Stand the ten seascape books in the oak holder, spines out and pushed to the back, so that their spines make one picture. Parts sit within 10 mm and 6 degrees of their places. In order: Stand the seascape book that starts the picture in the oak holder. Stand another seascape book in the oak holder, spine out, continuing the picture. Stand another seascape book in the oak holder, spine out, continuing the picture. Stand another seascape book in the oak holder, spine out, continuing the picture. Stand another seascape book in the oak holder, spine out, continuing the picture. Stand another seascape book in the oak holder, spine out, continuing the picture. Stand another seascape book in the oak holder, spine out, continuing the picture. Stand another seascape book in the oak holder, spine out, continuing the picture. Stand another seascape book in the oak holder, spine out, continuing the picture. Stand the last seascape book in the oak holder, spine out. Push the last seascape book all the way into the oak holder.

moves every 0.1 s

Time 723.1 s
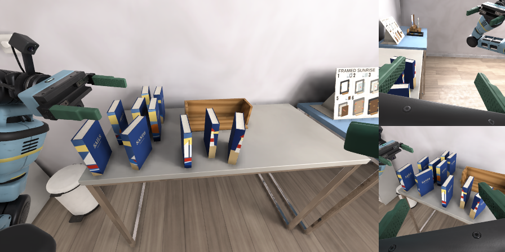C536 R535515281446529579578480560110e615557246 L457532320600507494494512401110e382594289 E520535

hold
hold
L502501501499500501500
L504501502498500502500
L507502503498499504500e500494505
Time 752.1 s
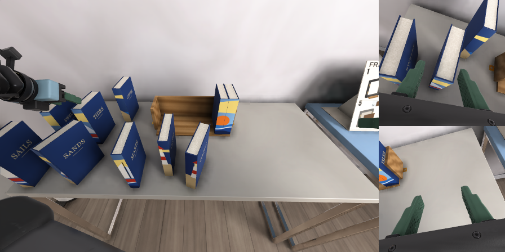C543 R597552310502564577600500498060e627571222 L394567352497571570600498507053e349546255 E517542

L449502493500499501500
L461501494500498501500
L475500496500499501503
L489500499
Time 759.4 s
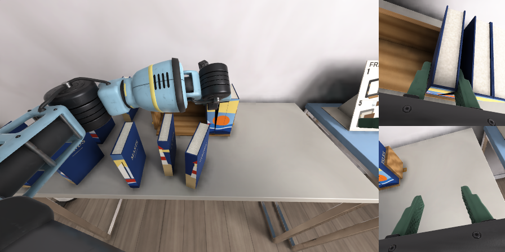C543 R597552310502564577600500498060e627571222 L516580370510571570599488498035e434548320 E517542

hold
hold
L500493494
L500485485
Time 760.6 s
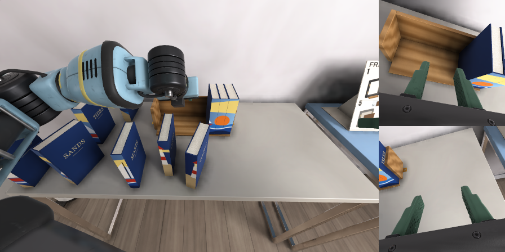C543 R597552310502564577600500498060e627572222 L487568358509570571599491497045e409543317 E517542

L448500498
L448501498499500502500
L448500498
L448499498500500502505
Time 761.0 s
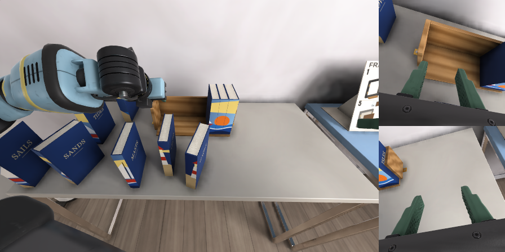C543 R597552310502564577600500498060e627571222 L464568357508571570600493496050e388544308 E517542

L447500498500500502500
L448500498500500502500
L448500498500500502500
L448499498500500502505
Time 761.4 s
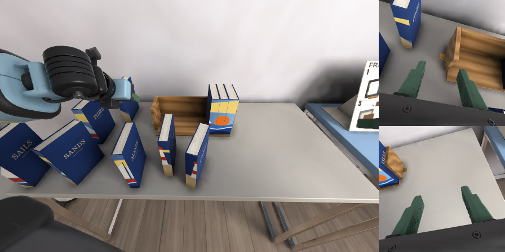C543 R597552310502564577600500498060e627571222 L442568356506571571600495496055e370545293 E517542

L448500498
L448500498500500502500
L448499498500501502500
L448500498500501502505
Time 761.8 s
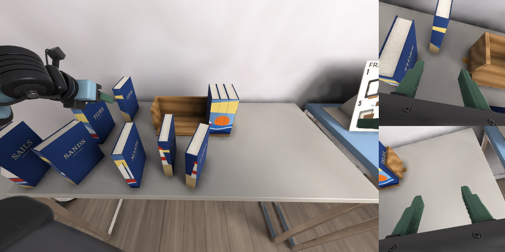C543 R597552310502564577600500498060e627571222 L419568355505571570600498495060e356545275 E517542

L449500498
L453500498500500501500e486500464
L464500499e491503476
L478500499500500501500
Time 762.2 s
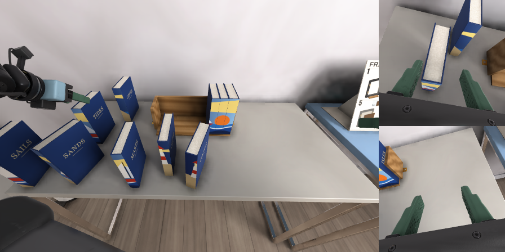C543 R597552310502564577600500498060e627571222 L402567354504571571600499495060e350544259 E517542

L490499500
L497501500
hold
L500500500
L500501500500500500492
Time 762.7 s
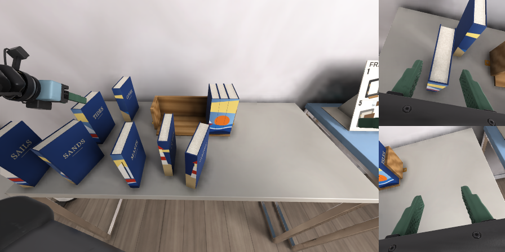C543 R597552310502564577600500498060e627571222 L400567354504571571600500495060e350544257 E517542

L501507503
L501516506501500500500
L501526507
L501532506
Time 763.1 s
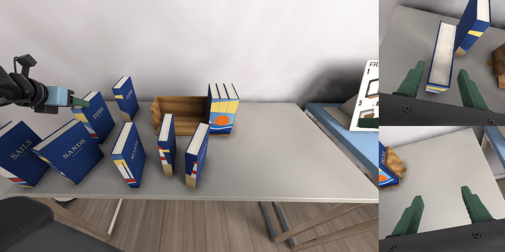C543 R597552310502564577600500498060e627571222 L400572356504570571600500495052e350544258 E517542

L500527504
L500517503
L500508501
hold
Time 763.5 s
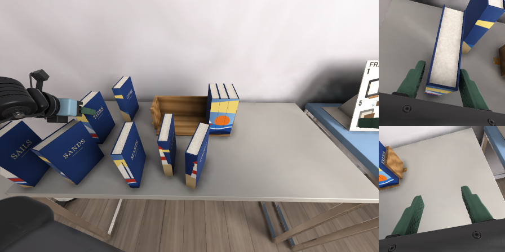C543 R597552310502564577600500498060e627571222 L400582358504570571600500495052e350545258 E517542

hold
L500499500500500500473
hold
hold
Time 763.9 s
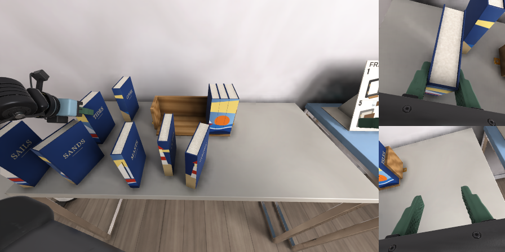C543 R597552310502564577600500498060e627571222 L400582358504570571600500495037e350545258 E517542

hold
hold
hold
L500491500
L503481500
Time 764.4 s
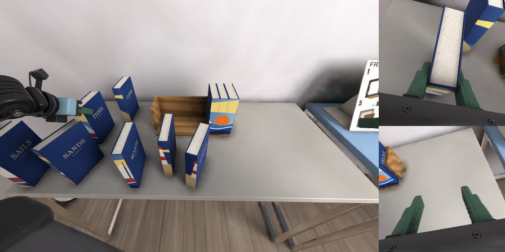C543 R597552310502564577600500498060e627571222 L400580357504571570600500495036e350545258 E517542

L519471501
L536467499502500499500
L546465498502499498500
L548466499502499498500
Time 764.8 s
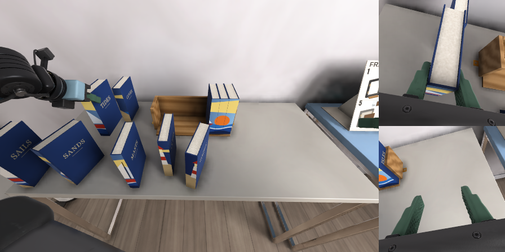C543 R597552310502564577600500498060e627571222 L413569357504571570600499496036e354544269 E517542

L549467499502500498500
Re500499500 L548467499501500498500e524490540
L548467498501500497500
L549467498
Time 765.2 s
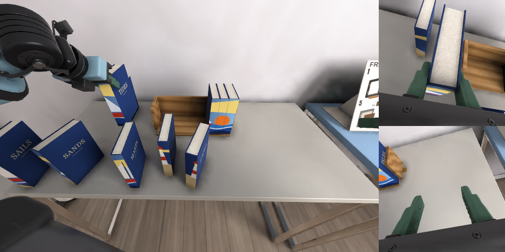C543 R597552310502564577600500498060e627571222 L434555356505571570600496496036e364541287 E517542

L551472499502500498500
L552476501502499498500
L554484502501499498500e542485533
L556493504501500498500e544486529
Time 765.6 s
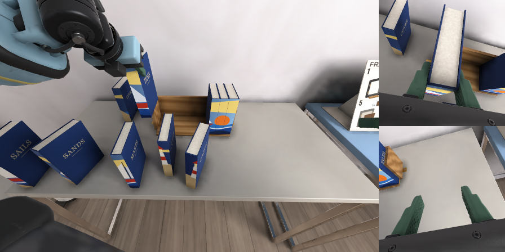C543 R597552310502564576600500498060e627571222 L459545357506571570600494498036e382534303 E517542

L555505506
L552515508501500499500
L548526509501500499500
L545531510
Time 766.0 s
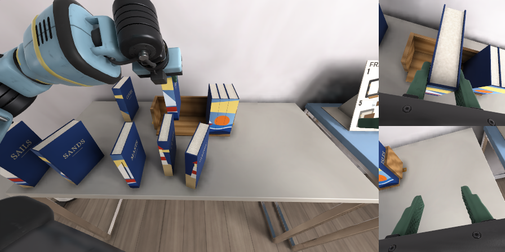C543 R597552310502564576600500498060e627571222 L481554360507570571600492498036e401535313 E517542

L542536510501500499500
L540537511
L539537511e533514508
L537534510
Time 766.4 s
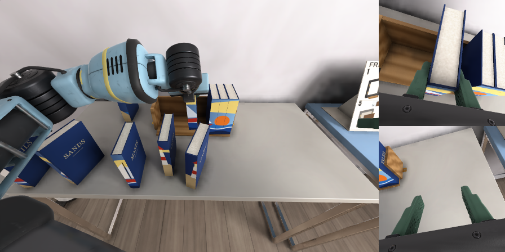C543 R597552310502564577600500498060e627572222 L499570365508570571600491498036e417542318 E517542

L529525507501500499500
L518517504
L507506502
hold
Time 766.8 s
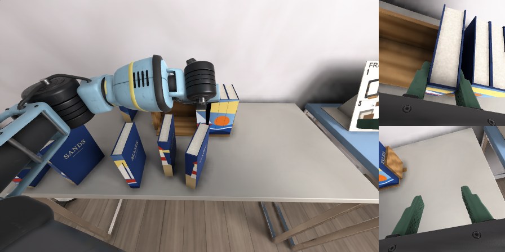C543 R597553310502564577600500498060e627571222 L506577367508570571600491498036e425546319 E517542

hold
hold
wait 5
L502501505502500498500
L505505511503500497500
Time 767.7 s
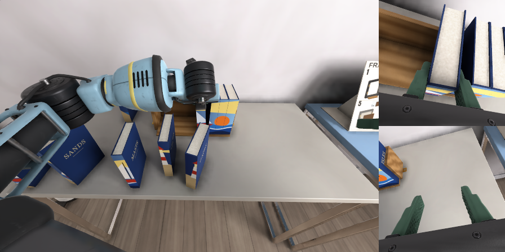C543 R597553310502564577600500498060e627571222 L506577368509570571599490498036e425546320 E517542

L504507509
L502506503501500499510
L501503500501500500504
hold
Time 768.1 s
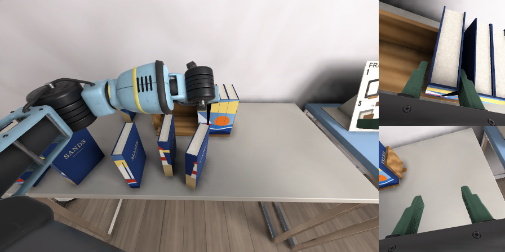C543 R597553310502564577600500498060e627571222 L507580371510569572599488498044e426548320 E517542

L501501500500500500500
L500501500
hold
hold
hold
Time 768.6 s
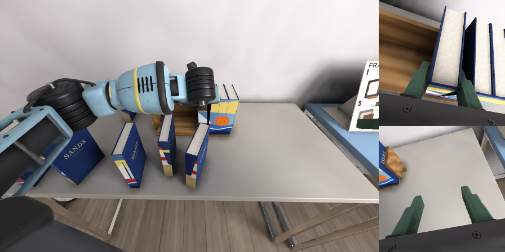C543 R597553310502564577600500498060e627571222 L507580370510569572599488498040e426548320 E517542

hold
L500501500
hold
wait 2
L500494493
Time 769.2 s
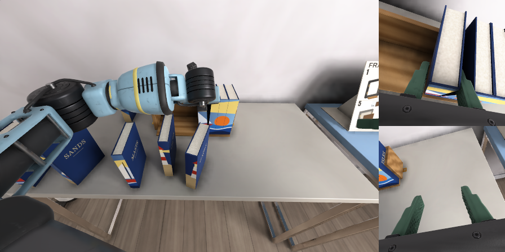C543 R597553310502564577600500498060e627571222 L507580370510569572599488498040e426548320 E517542

L500485485
L499473474
L499467467
L499469474e502482500
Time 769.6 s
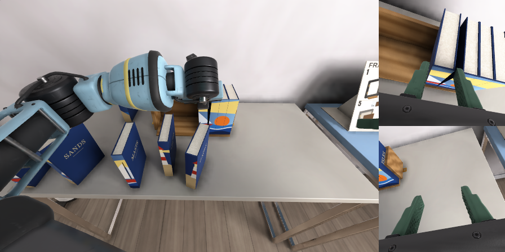C543 R597553310502564577600500498060e627571222 L507572362510569572599488498040e425544320 E517542

L500477486e501483499
Re500500500 L500488495e501491499
L500494499
hold
